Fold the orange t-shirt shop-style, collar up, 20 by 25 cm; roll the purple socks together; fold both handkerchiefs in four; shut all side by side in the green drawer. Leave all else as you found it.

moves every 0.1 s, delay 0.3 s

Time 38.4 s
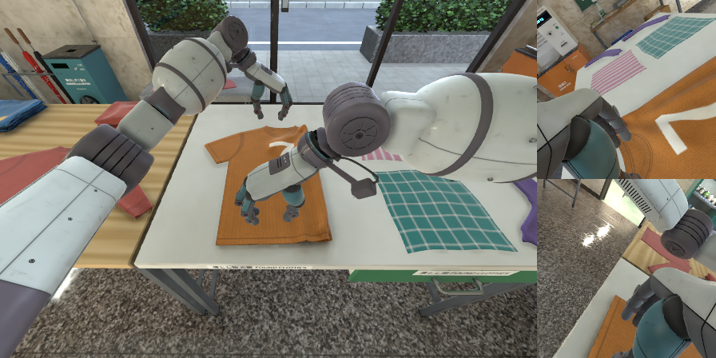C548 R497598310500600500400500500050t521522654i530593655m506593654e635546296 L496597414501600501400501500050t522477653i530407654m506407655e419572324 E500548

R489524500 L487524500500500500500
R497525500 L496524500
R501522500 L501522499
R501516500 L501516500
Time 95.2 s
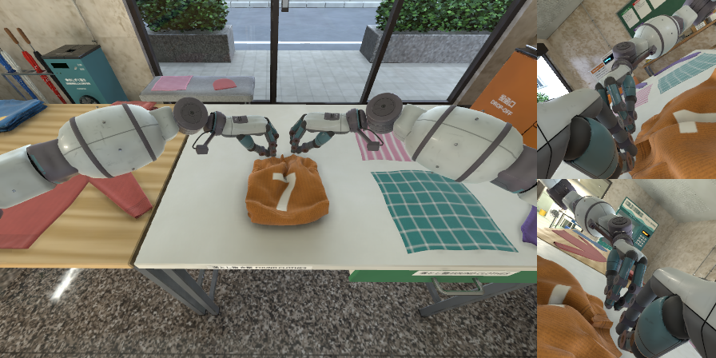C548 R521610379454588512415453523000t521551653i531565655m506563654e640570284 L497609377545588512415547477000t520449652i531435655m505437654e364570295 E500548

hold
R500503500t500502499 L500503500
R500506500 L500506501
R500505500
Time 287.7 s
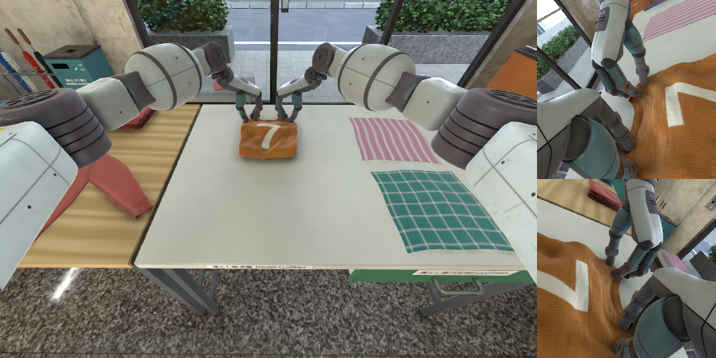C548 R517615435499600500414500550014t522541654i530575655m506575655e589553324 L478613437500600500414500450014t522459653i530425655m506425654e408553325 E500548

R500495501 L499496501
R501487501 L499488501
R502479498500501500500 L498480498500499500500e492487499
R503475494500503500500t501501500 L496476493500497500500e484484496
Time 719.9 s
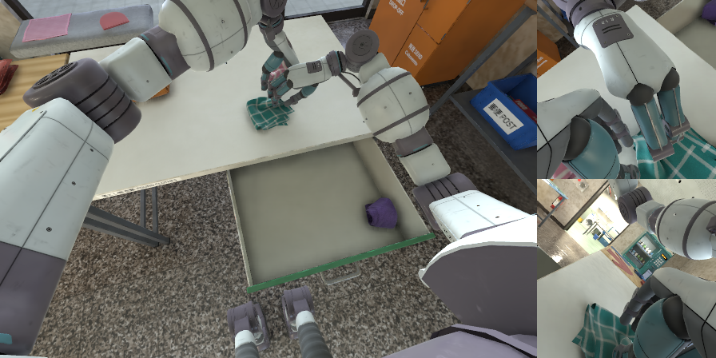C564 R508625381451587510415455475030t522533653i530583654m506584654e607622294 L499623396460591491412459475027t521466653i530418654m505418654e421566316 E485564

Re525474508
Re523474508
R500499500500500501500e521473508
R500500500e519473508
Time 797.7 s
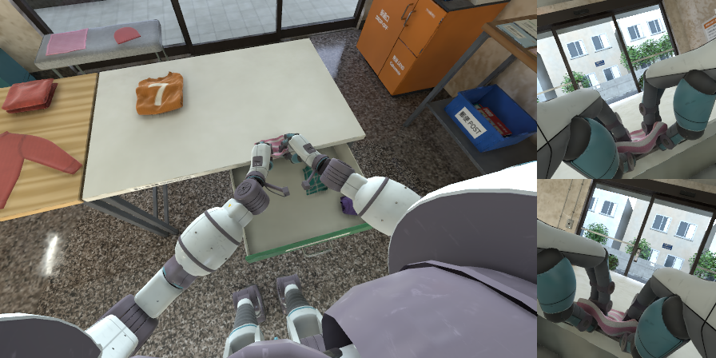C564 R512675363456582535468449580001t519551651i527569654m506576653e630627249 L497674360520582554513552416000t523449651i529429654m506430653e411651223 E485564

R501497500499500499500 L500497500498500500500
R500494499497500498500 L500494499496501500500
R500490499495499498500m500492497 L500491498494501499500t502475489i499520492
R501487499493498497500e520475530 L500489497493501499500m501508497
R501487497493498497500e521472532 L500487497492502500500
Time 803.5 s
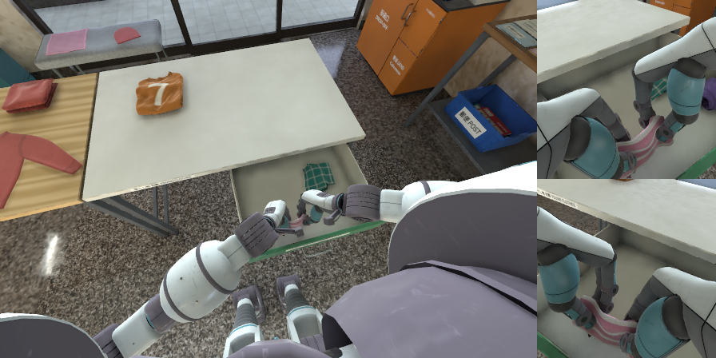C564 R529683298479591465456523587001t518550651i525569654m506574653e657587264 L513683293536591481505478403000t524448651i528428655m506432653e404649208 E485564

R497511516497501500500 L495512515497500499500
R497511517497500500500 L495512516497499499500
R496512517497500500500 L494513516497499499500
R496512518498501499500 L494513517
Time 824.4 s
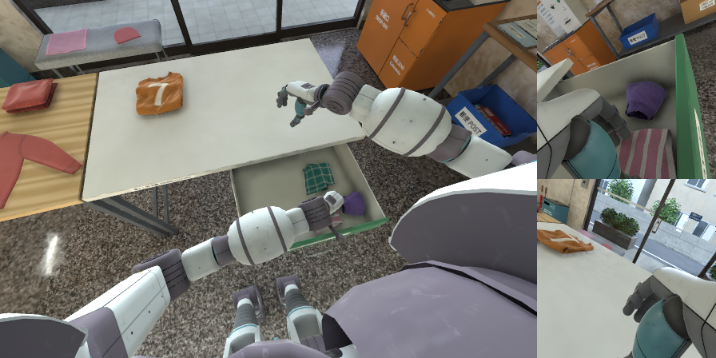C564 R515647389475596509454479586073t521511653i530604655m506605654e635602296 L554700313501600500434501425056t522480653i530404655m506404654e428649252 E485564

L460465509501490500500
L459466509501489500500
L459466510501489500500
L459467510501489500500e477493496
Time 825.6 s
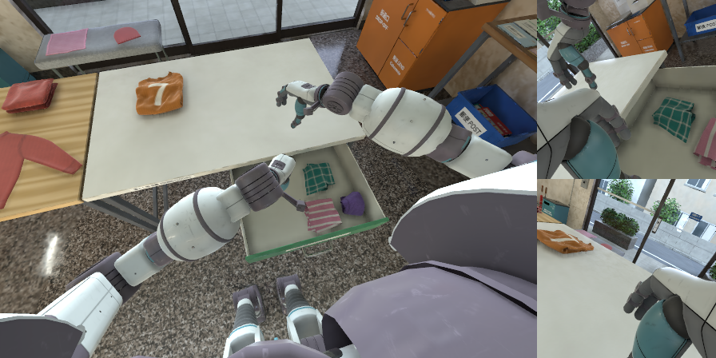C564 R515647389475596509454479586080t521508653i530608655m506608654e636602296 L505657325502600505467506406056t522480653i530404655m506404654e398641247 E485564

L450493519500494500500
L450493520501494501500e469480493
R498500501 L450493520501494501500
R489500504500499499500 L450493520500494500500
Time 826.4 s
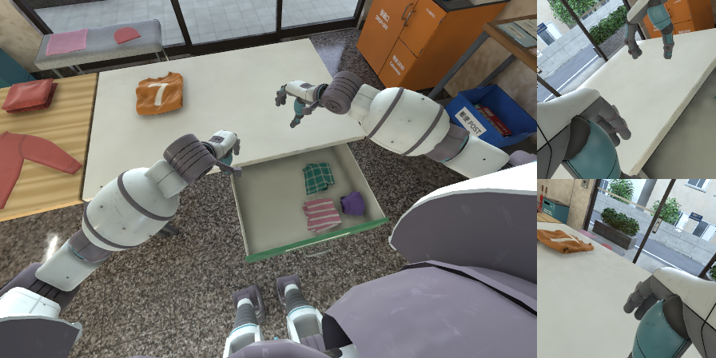C564 R513648390475596509454480586080t521508653i530608655m506608654e634603297 L462650341501600507485507401056t522480653i530404655m506404654e372626240 E485564

R453500515499497498500e457513530 L452496524501495500500e480480496
R453498515499497498500e456511528 L452497526501495500500
R452499515499497499500 L454499526500496500500
R452500515499497499500 L455500529501497500500
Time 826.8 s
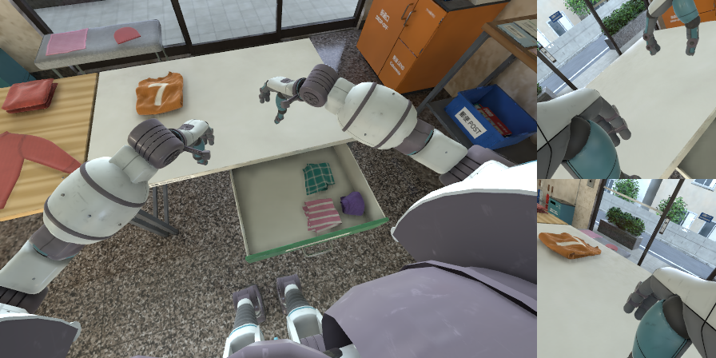C564 R497648395477597507451482585080t521508653i530608655m506608654e619610307 L441647350501600506494506400056t522480653i530404655m506404654e362618237 E485564

R452500515499498498500 L456502531501497500500
R453500515499498498500 L457503533500497500500
R452499515499498499500 L459504534500497499500
R453501515499498499500 L460506535501498499500
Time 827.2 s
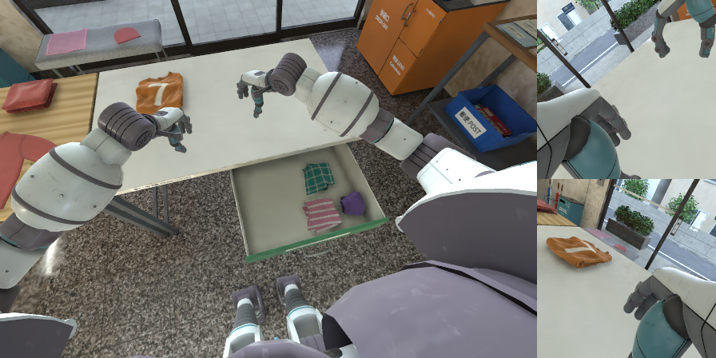C564 R476648402479598504446485583080t521508653i530608655m506608654e600614319 L421646362500600507499507400056t522480653i530404655m506404654e357611237 E485564

R453501514500498499500 L460507536501498500500
R452501514500498499500 L460506536501498500500
R452503513500498499500e453492516 L461506536e502493520
R452504513500498499500 L462507536501499500500e503493522
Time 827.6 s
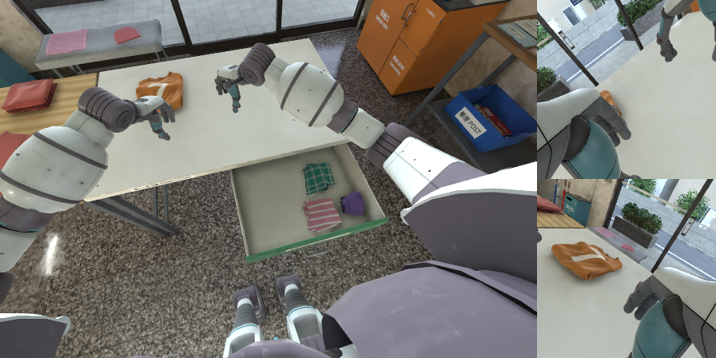C564 R456648408481598501443489582080t521508653i530608655m506608654e579615328 L403648376501600507503507400056t522480653i530404655m506404654e356608242 E485564

R452505512 L461507536501498500500e506494524
R453507511500499500500 L461507536501498499500
R453507511500499500500 L462506536
R453508511500499500500 L465506534501499500500
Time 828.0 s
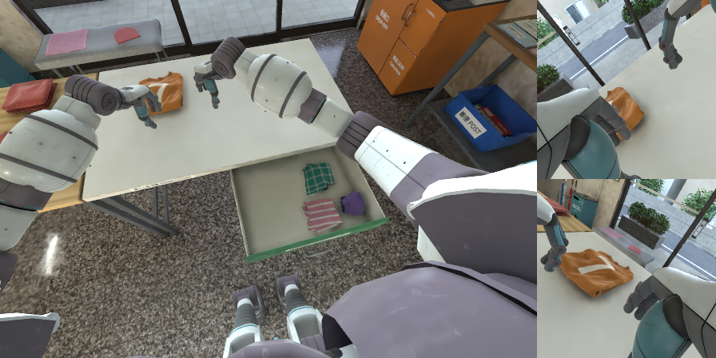C564 R435649414483599499440491580080t521508653i530608655m506608654e558612335 L386650391502600507505507400056t522480653i530404655m506404654e357605251 E485564

R453508511500499500500 L469506530501498501500
R456507511 L475504524
R461505509500500500500 L481503518501499500500
R469505507 L491502510
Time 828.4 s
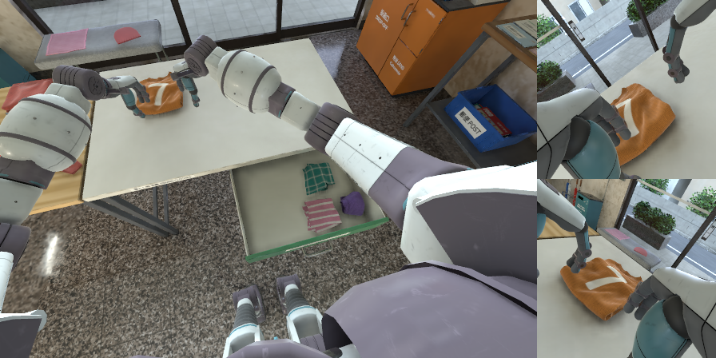C564 R415652418484599497439492579080t521508653i530608655m506608654e536607337 L369653407503600507508507401056t522480653i530404655m506404654e361603263 E485564

R477504505501500500500e474483502 L497500503
R489502503e489488504 L501500500500500501500
R498500502501500500500
hold
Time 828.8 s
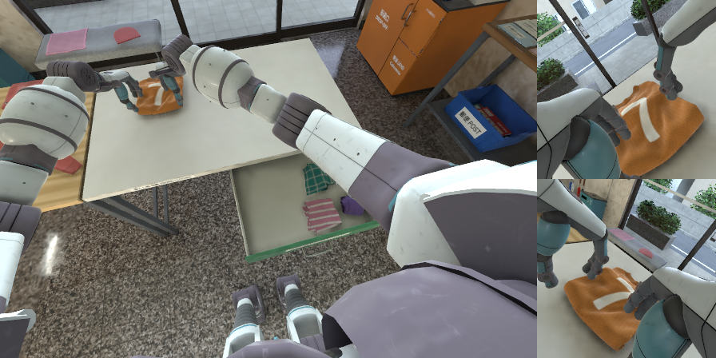C564 R398655422485599496438494578080t521508653i530608655m506608654e516600337 L360655414504600508509507401056t522480653i530404655m506404654e364601271 E485564

hold
hold
hold
R500503500 L500503499t500504500i500496500m500496500
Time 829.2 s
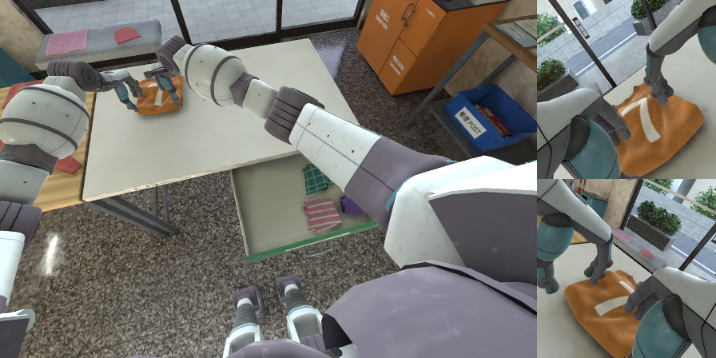C564 R395655423485599497438493578080t521508653i530608655m506608654e512597338 L360655415503600508509507401056t522480653i530404655m506404654e364601271 E485564

R500506501e500497502 L500506500t500507500i500493500m500493500
R500509500e500495503 L501509500t500510500i500490500m500490500
R500509501e499495503 L501510501t500509500i500492500m500491500
R499511500499500500500e497496502 L500511500i500495500
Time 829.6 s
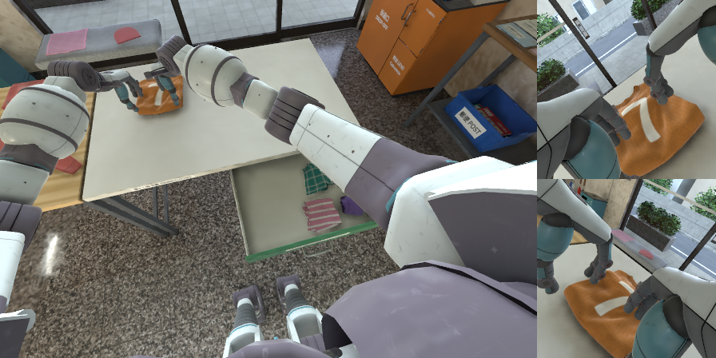C564 R395656423485599497438493578080t521508653i530608655m506608654e512597338 L360655415503600508509507401057t522481653i530403655m506403654e364601271 E485564

R500512500e496497501 L500513499499500500500
R499512501e496497501 L500513500
R499510501e496496501 L500511501
R500513500e495498500 L501513500
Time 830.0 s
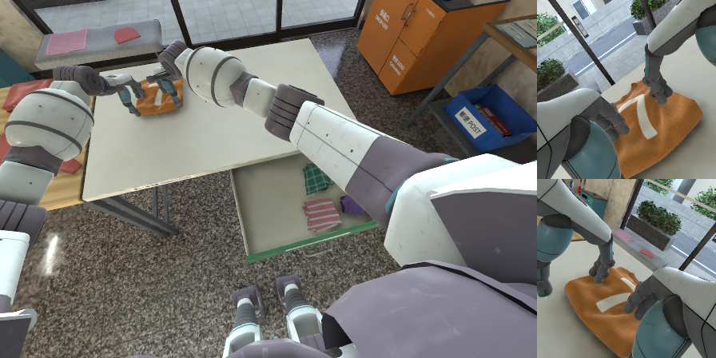C564 R395660423485599496438494578080t521508653i530608655m506608654e512595339 L361660415503600508509507401078t522491653i530393655m506392654e365602271 E485564

R500512500e495498500 L501512500
R499510500e495497500 L501511500499500500500
R500510501500500499500e495497500 L500511499
R500508501e495497501 L501509500
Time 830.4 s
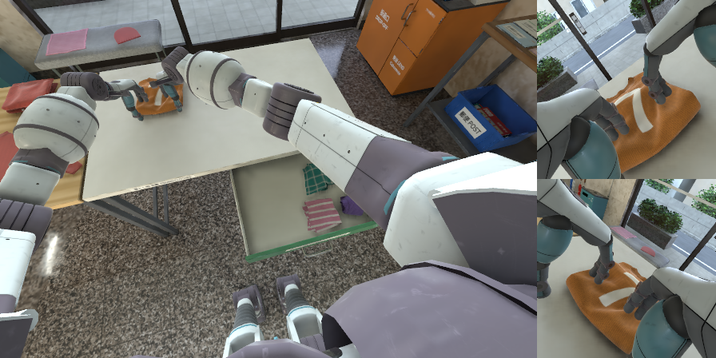C564 R394665423485599496438494578080t521508653i530608655m506608654e510593339 L361665415503600507509507401079t522492653i530392655m506392654e367603272 E485564

R500506500e497497501 L500507500
Re498497501
hold
R500501499499500500500
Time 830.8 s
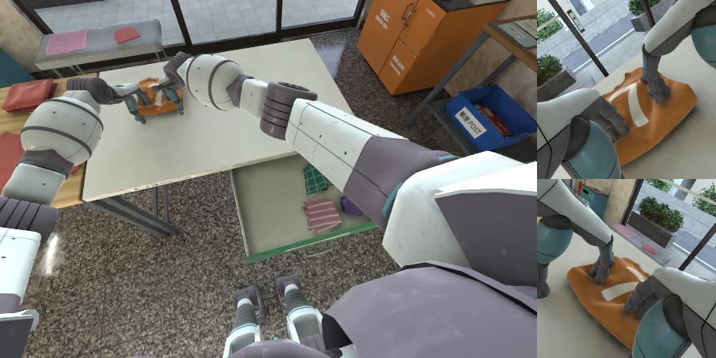C564 R394670423486599496438495578080t521508653i530608655m506608654e508592339 L361669414503600506509505401079t522492653i530392655m506392654e369605272 E485564

R500501500
hold
hold
hold
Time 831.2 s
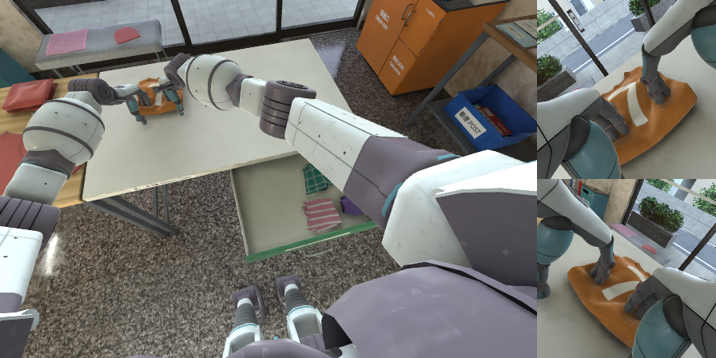C564 R394670424486599495438495578080t521508653i530608655m506608654e507591339 L361670415503600506509506401079t522492653i530392655m506392654e369605273 E485564

hold
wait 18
R500502500499499500500 L500502500499500500500
R499504500498499499500e493494501 L500504500498500500500
R499504500e492492501 L500504501497500500500
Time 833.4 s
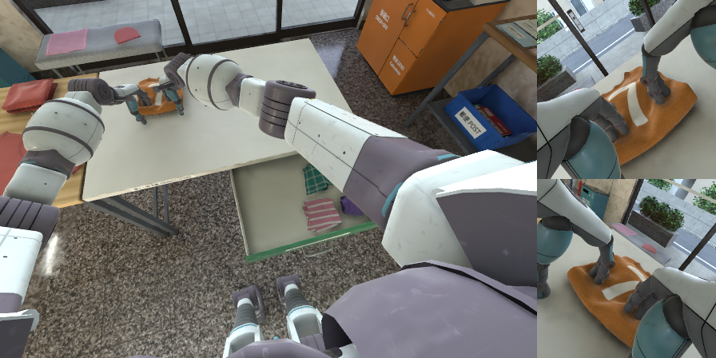C564 R394670424486599495438495578080t521508653i530608655m506608654e507591339 L361670415503600506509506401079t522492653i530392655m506392654e369605273 E485564

R500503501499500498500e493493500 L500503501
L500501501499500500500
R500501500
L500500500
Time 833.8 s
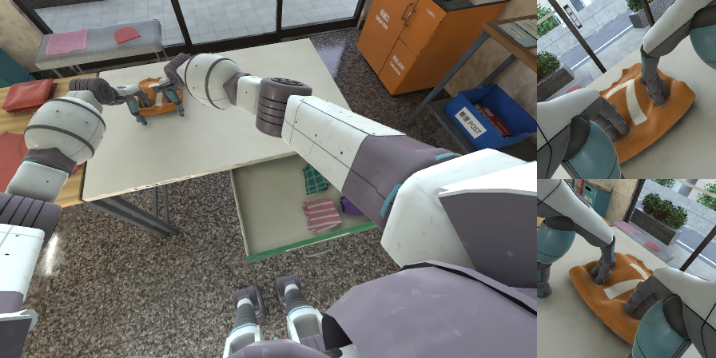C564 R394672423487599493437497578080t521508653i530608655m506608654e505590339 L361671415503600503509503400079t522492653i530392655m506391654e370604274 E485564

Lm500501501
hold
hold
hold
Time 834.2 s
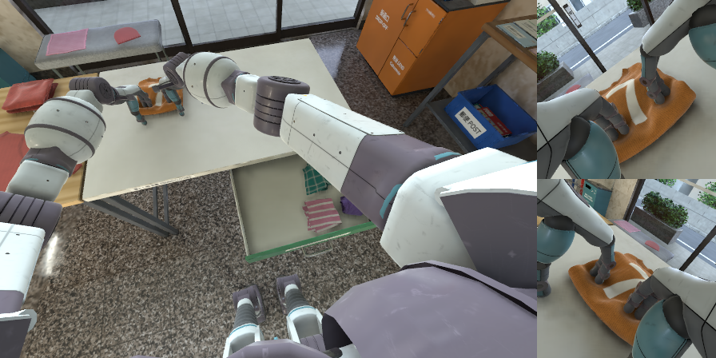C564 R394672424488599493437498578080t521508653i530608655m506608654e504588339 L361671415503600503509502400080t522492653i530392655m506391654e370604275 E485564

hold
hold
hold
hold
Lm500501500
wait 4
Li500499499
hold
hold
hold
Li500501501
hold
Lm500501499
R501501500 L501501500
R503501499499500500500m499500501 L504502499
R507502497e512500506 L507502497499500500500
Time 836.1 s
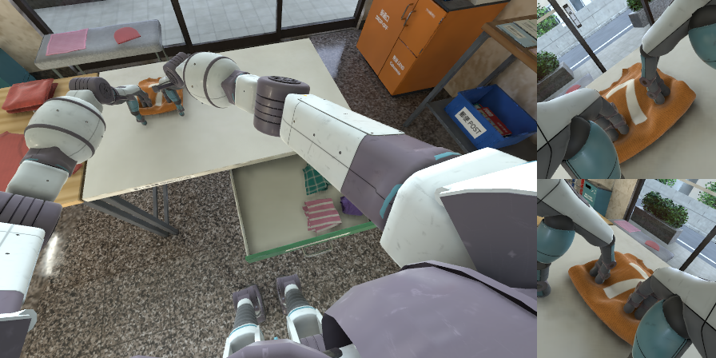C564 R394672424488599493437498578080t521508653i530608655m506608654e504588339 L361671415503600503509503400080t522492653i530392655m506392655e370604275 E485564

R511502496 L511502495
R514501495m500499500 L513501494m500500501
R515501493 L515502493
R516500493 L515501493
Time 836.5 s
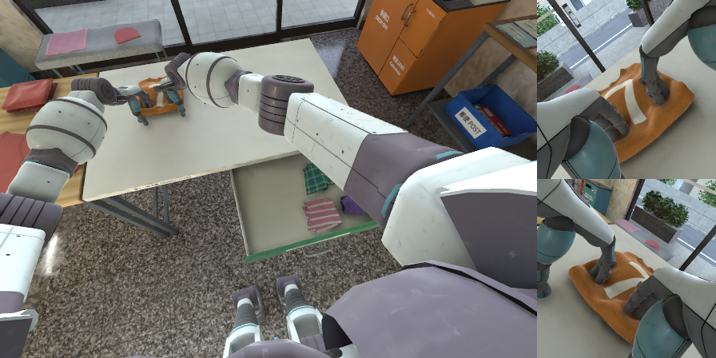C564 R396672423488599492437499578080t521508653i530608655m505609655e506589340 L363672414503600502509502400080t522492653i530392655m506392654e370605274 E485564

R515500493 L515502493
R515500493m501499499 L515502492499500499500
R515501494 L515502492
R515501493 L516502493
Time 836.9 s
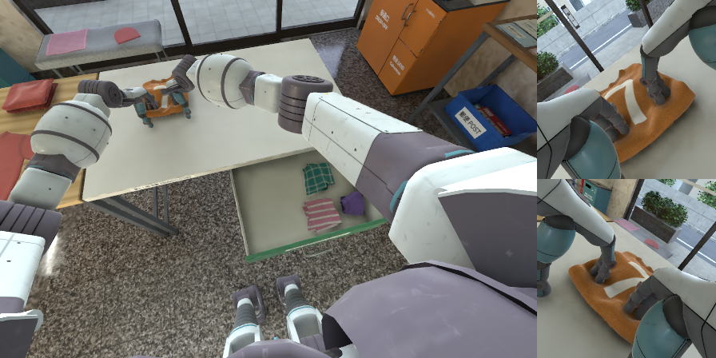C564 R403672420488599492437498578080t521508653i530608655m505609655e518591343 L369672411503600503509502400080t522492653i530392655m506392654e369607271 E485564

R515500493 L516502493e498501495
R516500494 L516502493i500500499e497501495
R515500494 L516501493m501500500e499503495
R515502493 L516503492m501500501
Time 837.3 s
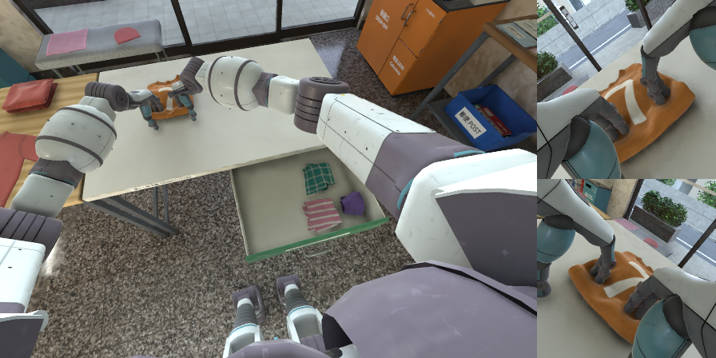C564 R409672417488599492437498578080t521508653i530608655m506608654e528593345 L376672408503600503510502400080t522492653i530392655m505392654e369609268 E485564

R515499494m499499500 L515501493
R514501493e518499502 L515502493
R513501494 L514502493i500500501
R511500495 L512502494
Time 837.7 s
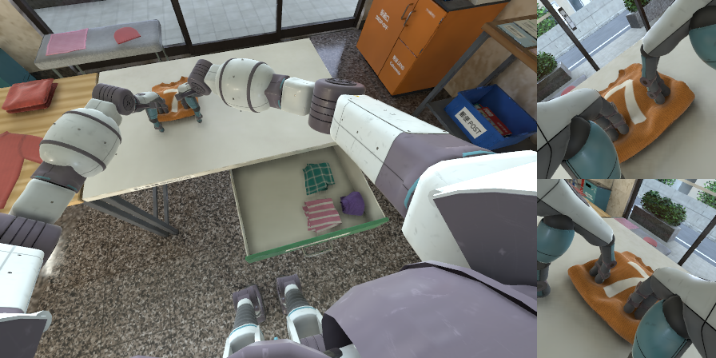C564 R416672414488599492437498578080t521508653i530608655m506608654e537595345 L382672405503600503510502400080t522492653i530392654m506392655e368610265 E485564

R510501496 L509502495
R506501497m500499501 L506502497
Lm500500499
hold
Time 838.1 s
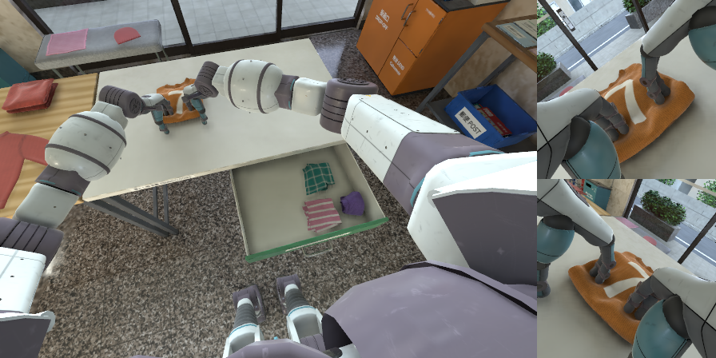C564 R421672411488599492437499578080t521508653i530608655m505608654e545595346 L388672403503600503509502400080t522492653i530391655m506392655e368612263 E485564

hold
L500502499
Rm501500500 Li500501500
R502500499 L502502499
R507501497 L507502497m500501501
R514501495m500500499 L514502494
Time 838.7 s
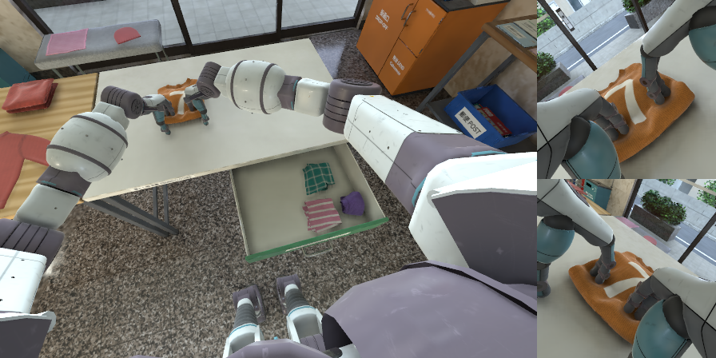C564 R422672411488599492437499578080t521508653i530608655m505608655e547595346 L389672402503600502509502400080t522492653i530391655m506391654e368612262 E485564

R521501493 L521502492m500501501
R526500491 L526501490
R528500490 L529502489
R528500490 L529502489m500501500
